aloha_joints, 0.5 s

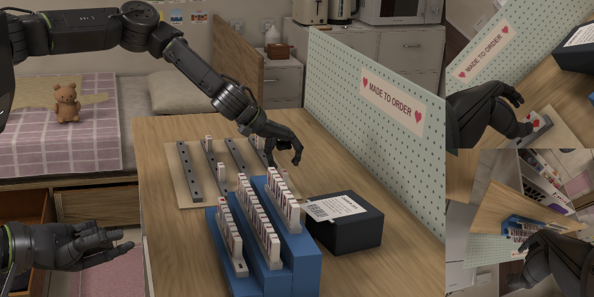R joints 33 102 -65 131 -114 -17 51, 453 -297 225, 94 22 25, 2 70 -71, 29, tips 12 11 104, 12 68 105, 5 37 62, -9 34 56, -18 33 50. L joints 94 44 -123 79 41 -41 88, 672 315 80, 18 5 -98, -94 -28 -19, 36, tips 13 -15 104, 19 -64 106, 5 -64 105, -8 -34 55, -18 -32 50. Torso joints 764. Base. Camera 650 -930 627, -9 92 -38, 99 10 1
[1.633, 0.761, -2.141, 1.378, 0.720, -0.713, 1.528, 0.45, 0.013, -0.015, 0.104, 0.019, -0.064, 0.106, 0.005, -0.064, 0.105, -0.008, -0.034, 0.055, -0.018, -0.032, 0.050, 0.578, 1.777, -1.138, 2.284, -1.982, -0.303, 0.890, 0.36, 0.012, 0.011, 0.104, 0.012, 0.068, 0.105, 0.005, 0.037, 0.062, -0.009, 0.034, 0.056, -0.018, 0.033, 0.050, 0.764, 0.000, 0.000, 0.000]

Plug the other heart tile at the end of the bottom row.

[1.572, 0.731, -2.152, 1.321, 0.664, -0.671, 1.590, 0.30, 0.013, -0.021, 0.104, 0.019, -0.055, 0.106, 0.005, -0.057, 0.105, -0.008, -0.034, 0.055, -0.018, -0.032, 0.050, 0.577, 1.772, -1.144, 2.281, -1.978, -0.307, 0.880, 0.36, 0.012, 0.011, 0.104, 0.013, 0.068, 0.105, 0.005, 0.037, 0.062, -0.009, 0.034, 0.055, -0.018, 0.033, 0.050, 0.767, 0.000, 0.000, 0.000]
